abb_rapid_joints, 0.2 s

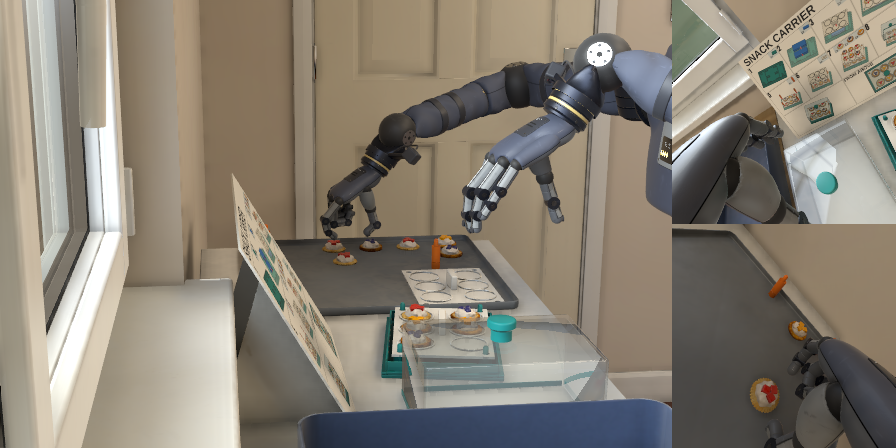R joints 74 72 -88 94 72 -42 19, 574 -400 833, 0 0 -100, 98 17 0, 35, tips 15 13 112, 15 82 112, 6 43 74, -10 40 66, -21 39 59. L joints 94 69 -73 111 74 -82 42, 534 320 1052, 0 0 -100, -100 0 0, 96, tips 15 12 123, 21 -106 124, 4 -106 125, -13 -107 122, -28 -104 102. Torso joints 627. Base. Camera 1061 1617 1411, -21 -94 -26, -98 22 0
T_ROB_R: MoveAbsJ [74.3,71.8,-87.7,94.4,72.0,-42.2,19.4], vmax, fine, tool0;
T_ROB_R: g_MoveTo 35.0;
T_ROB_R: Set_thumb [15.3,12.7,111.8];
T_ROB_R: Set_index [15.4,81.9,112.3];
T_ROB_R: Set_middle [6.3,43.5,74.2];
T_ROB_R: Set_ring [-9.5,40.1,65.7];
T_ROB_R: Set_little [-21.4,39.4,59.5];
T_ROB_L: MoveAbsJ [93.9,68.6,-72.5,111.2,74.2,-81.7,42.0], vmax, fine, tool0;
T_ROB_L: g_MoveTo 96.0;
T_ROB_L: Set_thumb [15.1,12.0,123.1];
T_ROB_L: Set_index [21.1,-105.7,124.2];
T_ROB_L: Set_middle [4.0,-106.2,125.3];
T_ROB_L: Set_ring [-12.5,-106.9,121.6];
T_ROB_L: Set_little [-28.1,-104.4,102.2];
Set_torso [627.1];
Set_base [0.0,0.0,0.0];

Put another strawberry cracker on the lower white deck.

T_ROB_R: MoveAbsJ [74.5,69.9,-87.4,92.1,73.0,-42.5,17.9], vmax, fine, tool0;
T_ROB_R: g_MoveTo 35.6;
T_ROB_R: Set_thumb [15.3,12.6,111.8];
T_ROB_R: Set_index [15.7,82.0,112.4];
T_ROB_R: Set_middle [6.3,43.5,74.3];
T_ROB_R: Set_little [-21.2,39.4,59.6];
Set_base [0.2,0.0,0.0];
